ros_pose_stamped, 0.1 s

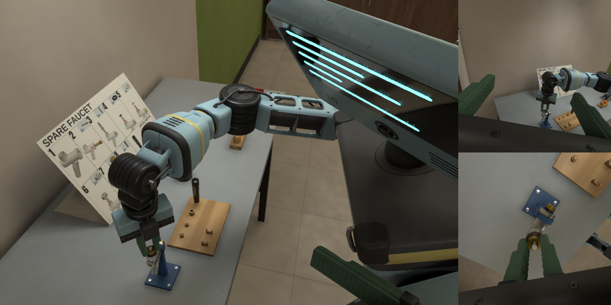R 538 24 156, 0 0 -100, -79 -61 0, 18. L 284 326 538, 80 -60 -7, -60 -79 -14, 110. Base. Camera 309 472 795, 10 -78 -62, -99 -14 1
right_pose: {position: {x: 0.5385, y: 0.0237, z: 0.1564}, orientation: {x: -0.898, y: 0.441, z: 0.001, w: 0.001}}
right_gripper: {position: 0.0176}
left_pose: {position: {x: 0.2838, y: 0.3264, z: 0.5376}, orientation: {x: 0.675, y: -0.280, z: 0.661, w: 0.168}}
left_gripper: {position: 0.1100}
base: {forward: 0.0000, left: 0.0000, turn_left: 0.000}

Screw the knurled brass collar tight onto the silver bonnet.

right_pose: {position: {x: 0.5385, y: 0.0239, z: 0.1567}, orientation: {x: -0.767, y: 0.642, z: 0.001, w: 0.000}}
right_gripper: {position: 0.0118}
left_pose: {position: {x: 0.2840, y: 0.3263, z: 0.5375}, orientation: {x: 0.676, y: -0.280, z: 0.661, w: 0.168}}
base: {forward: 0.0000, left: -0.0001, turn_left: 0.000}
